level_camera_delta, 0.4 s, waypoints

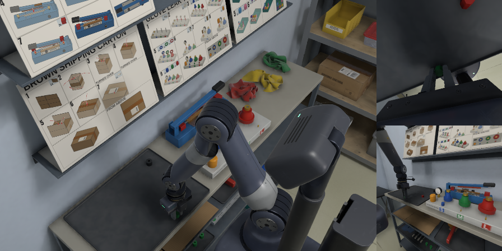R -39 1245 772, 1 100 0, 75 0 66, 20. Base. Camera 2114, 0 71 70, 100 0 0

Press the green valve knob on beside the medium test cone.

R613457606500511500490 B500500500
